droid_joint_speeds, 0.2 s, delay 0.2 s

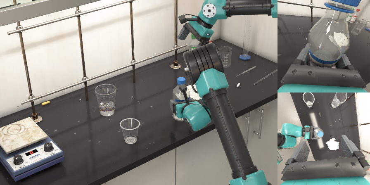R joints -28 20 88 -9 54 123, 615 -69 357, 34 37 -87, 94 -14 31, 94. L joints -30 45 120 14 -56 156, 639 -51 83, 90 -39 -22, -40 -92 -1, 69. Camera -581 1095 1123, 69 -52 -51, -62 -79 -3

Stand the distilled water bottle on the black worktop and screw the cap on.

[0.00, 0.00, 0.00, 0.00, 0.00, 0.00, 0.00, 0.01, 0.03, 0.00, -0.01, -0.03, 0.01, 0.33]
